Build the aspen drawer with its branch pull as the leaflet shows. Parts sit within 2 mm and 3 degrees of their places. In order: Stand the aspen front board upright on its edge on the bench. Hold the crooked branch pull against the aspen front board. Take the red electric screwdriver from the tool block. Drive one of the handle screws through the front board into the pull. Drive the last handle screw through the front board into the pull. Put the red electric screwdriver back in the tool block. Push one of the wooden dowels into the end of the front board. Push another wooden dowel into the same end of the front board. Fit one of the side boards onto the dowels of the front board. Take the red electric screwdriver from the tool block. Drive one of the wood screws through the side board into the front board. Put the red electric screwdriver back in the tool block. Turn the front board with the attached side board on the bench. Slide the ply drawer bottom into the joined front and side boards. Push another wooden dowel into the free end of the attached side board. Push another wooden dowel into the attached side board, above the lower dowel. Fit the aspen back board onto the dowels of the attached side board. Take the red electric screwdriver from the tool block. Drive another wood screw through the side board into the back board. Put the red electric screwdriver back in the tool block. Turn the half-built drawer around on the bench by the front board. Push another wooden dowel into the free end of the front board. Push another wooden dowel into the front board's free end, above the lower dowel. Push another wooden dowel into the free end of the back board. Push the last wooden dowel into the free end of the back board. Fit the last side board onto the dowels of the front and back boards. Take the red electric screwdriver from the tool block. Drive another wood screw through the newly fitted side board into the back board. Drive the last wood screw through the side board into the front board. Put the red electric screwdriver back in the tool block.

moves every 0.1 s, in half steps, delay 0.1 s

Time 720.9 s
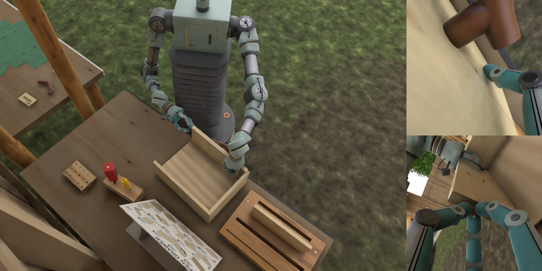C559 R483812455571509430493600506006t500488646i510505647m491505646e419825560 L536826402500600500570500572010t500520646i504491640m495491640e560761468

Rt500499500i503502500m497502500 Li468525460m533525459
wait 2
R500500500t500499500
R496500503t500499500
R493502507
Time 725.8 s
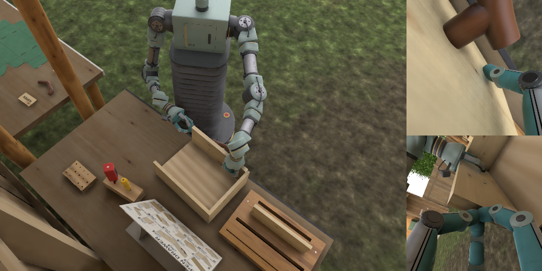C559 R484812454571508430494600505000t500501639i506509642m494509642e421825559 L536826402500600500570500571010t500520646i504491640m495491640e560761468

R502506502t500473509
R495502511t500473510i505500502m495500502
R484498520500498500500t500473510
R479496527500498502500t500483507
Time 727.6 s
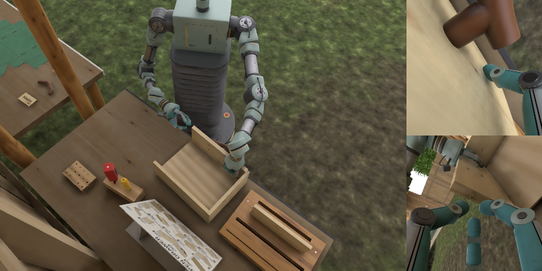C559 R478812461571509430493600506016t500484647i514508647m486508647e413824566 L536826402500600500570500571010t500520646i504491640m495491640e560761468

L500498502
hold
L500498502
hold
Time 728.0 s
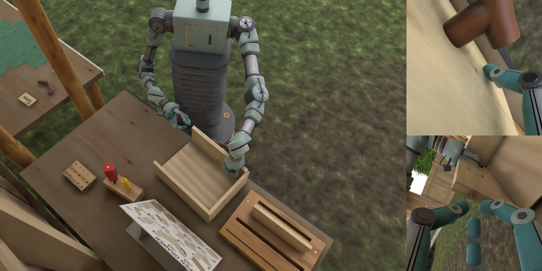C559 R477812461571509430492600506016t500484647i514508647m486508647e412824566 L536826402500600500570500571010t500520646i504491640m495491641e561761468

hold
hold
hold
R499498504
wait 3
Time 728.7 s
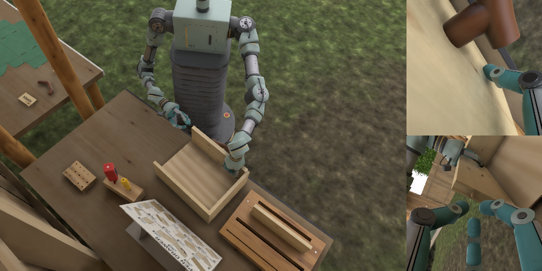C559 R477812461571509431492600506016t500484647i514508647m486508647e412823567 L536826402500600500570500572010t500520646i504491640m495491641e561761468

L500498502
hold
hold
L501498504500500500500
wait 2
Lm533525458
R498496502 Lt500460472i471522467m530522466
R487496506 Lt500481491i486511489m515511488
R469496512 Lt500501500i501500500m499500500
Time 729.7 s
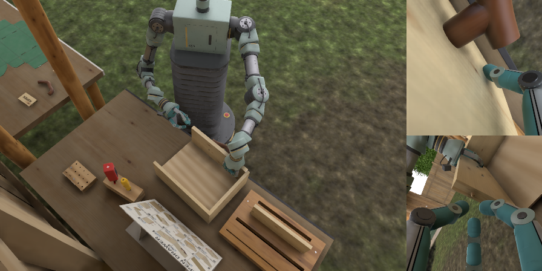C559 R477812461571509431492600506016t500484647i514508647m486508647e412823567 L536826402500600500570500572011t500520646i504491640m495491641e561761468

R440498522 L500496502t500502500i503499500m497499500
R411498532 L498492502t500503500i504499500m496499500
R386500541e398448550 L500482502498500500500t500503499i504499500m496499500
R371498545e399440560 L499468504t500510500i515494503m485494503
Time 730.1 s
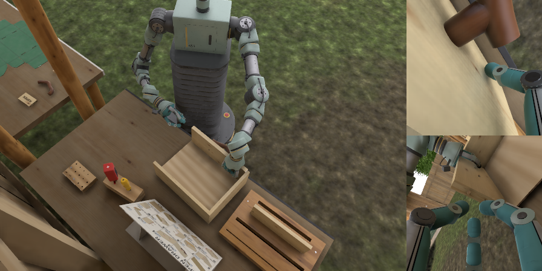C559 R468812464571510431492600506016t500484647i514508647m486508647e405821570 L536826402500600500570500572017t500524646i508490641m492490641e561761468

R363498550e412440566 L501442504t500521500i524490505m476490505
R361496550e428444568 L501414506t500526500i530487505m470487504
R363496550e446452566 L503388506t500521500i527488503m474488503
R369494547e459458560 L503370504t500511500m483492501
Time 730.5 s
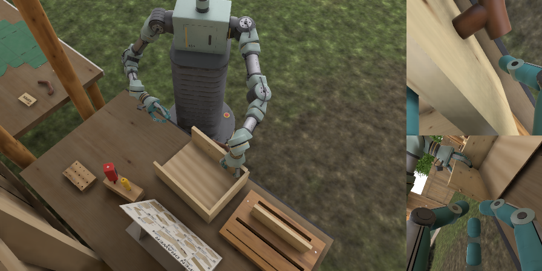C559 R448812471571510431492599506016t500484647i514508647m486508647e391812580 L536818402500600499570501572066t500546646i533480646m467480646e564759468

R388494541e472468548 L503360504
R411494532 L503358504
R442496522 L501376504
L501400504
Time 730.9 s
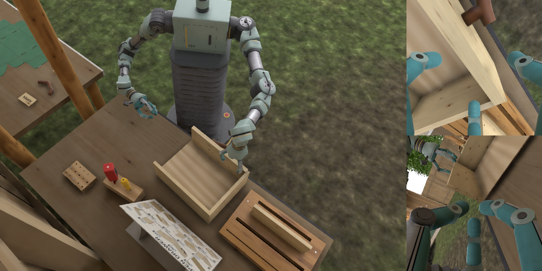C559 R431812477571510431492600506016t500484647i514508647m486508647e385806588 L536798402500600499570501572089t500553647i545474646m455474647e566749466

L503434504
hold
L503482504
hold
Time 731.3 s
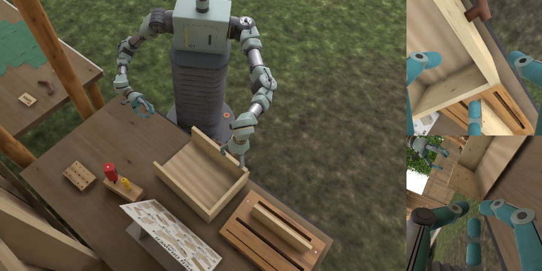C559 R428812478571509431493600506016t500484647i514508647m486508647e384805590 L536788402500600499570501572089t500553647i545474646m455474647e566742465

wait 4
L503498504
R504498501
hold
hold
R502496502
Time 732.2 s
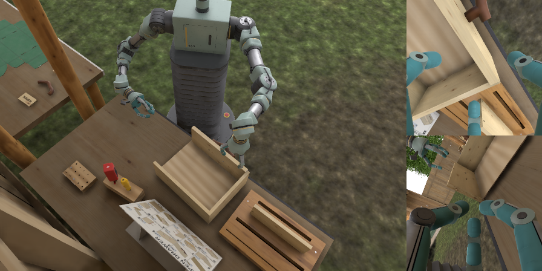C559 R429812478571510431492600506016t500484647i514508647m486508647e385805590 L536787402500600499570501572089t500553647i545474646m455474647e566741465

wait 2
B501499502
B503497511
B507492526
B512487543
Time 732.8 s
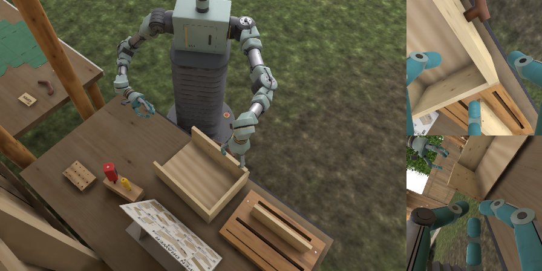C559 R429812477572509431492600506016t500484647i514508647m486508647e384805588 L537787402500600499569501572089t500553647i545474646m455474647e567741466

B516483557
B520480567
B522478574
B523477578
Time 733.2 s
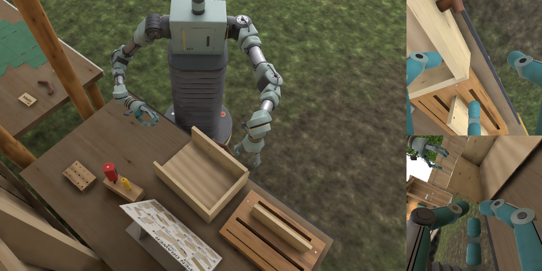C559 R437812463581509442492600505016t500484647i514508647m486508647e376805566 L554787404500600499558501581089t500553647i545474646m455474647e574741471

B522477578
B521478574
B519481567
B516484556
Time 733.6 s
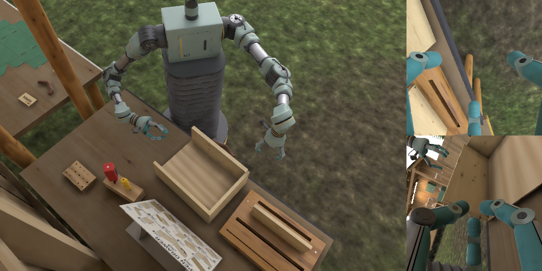C559 R451812444592509461491600503016t500484647i514508647m486508647e370805533 L579787412500600499539501592089t500553647i545474646m455474647e584741482

B512488542
B507492526
hold
hold
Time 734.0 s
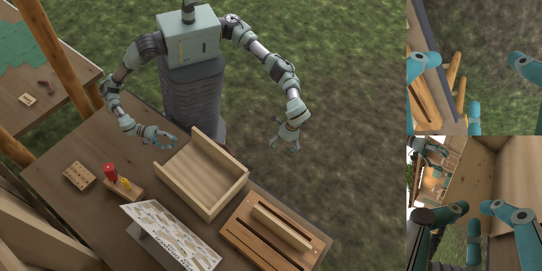C559 R462812435596510473491600502016t500484647i514508647m486508647e371805512 L593788419500600499527501596089t500553647i545474646m455474647e590741489

hold
hold
hold
R482500495497496507500
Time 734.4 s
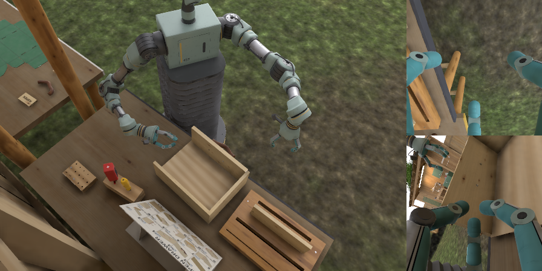C559 R463812435596509473491600501016t500484647i514508647m486508647e370805512 L593787420500600499527501596089t500553647i545474646m455474647e589741490

R461502491492492514500
R422504481485486528500
R389510470479482539500
R363512460475478548500
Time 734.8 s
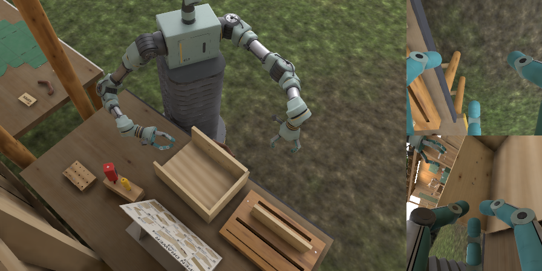C559 R458813434596514475485599498016t500484647i514508647m486508647e368802510 L593787419500600499527501596089t500553647i545474646m455474647e589741489

R349516457475474555500e437404446
R344516455476472557500 L500498504
R342516454476472557500
R342514454478472558500
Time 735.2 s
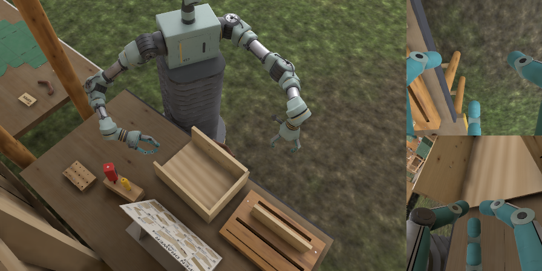C559 R437816428592536484461591483016t500484647i514508647m486508647e358788503 L593787419501600499527501596089t500553647i545474646m455474647e589741489

R342514454480472559500
R343510452483472560500
R343504452485470561500e490416430
R343498451489470562500e500424427
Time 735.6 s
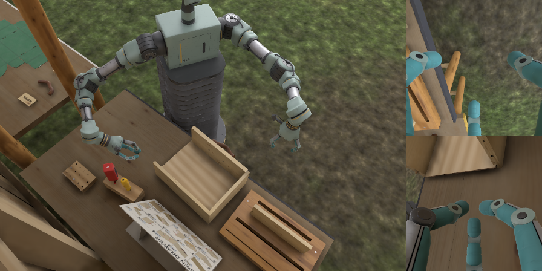C559 R413820421579560491441573467016t500484647i514508647m486508647e352774495 L593787419501600499527501596089t500553647i545474646m455474647e590741490

R343492451488470564500e509442433
R344488449490472565500
R343486451488472564500
R343486451488474564500
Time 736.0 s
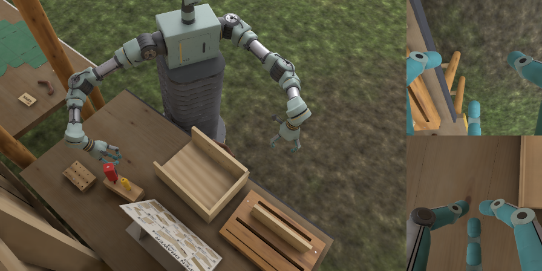C559 R389821413557582497427549452016t500484647i514508647m486508647e352763485 L593787419501600499527501596089t500553647i545474646m455474647e590741490

R343490451488474564500
R344496453486476565500
R348504455484478564500
R350510460484480564500
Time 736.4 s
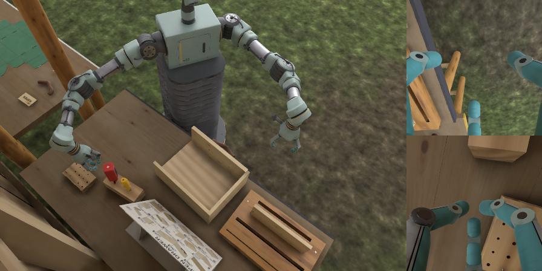C559 R364820405529596498423522440016t500484647i514508647m486508647e356760477 L593787419501600499527501596089t500553647i545474646m455474647e590741490

R360514463483482562500
R383514470484484554500
R410512478486488542500
R446508486492492527500
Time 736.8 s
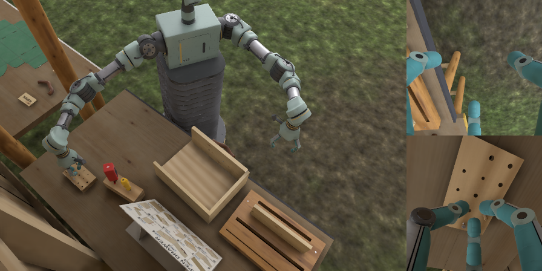C559 R342822399499600491427493432016t500484647i514508647m486508647e358761473 L593787419501600499527501596089t500553647i545474646m455474647e590741490

hold
hold
hold
hold
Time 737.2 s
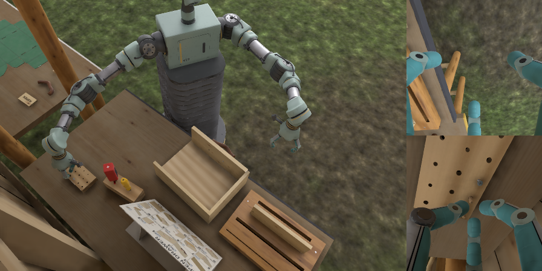C559 R334823396488598488431483430016t500484647i514508647m486508647e359762472 L593787419501600499527501596089t500553647i545474646m455474647e590741490

hold
hold
hold
R502496505
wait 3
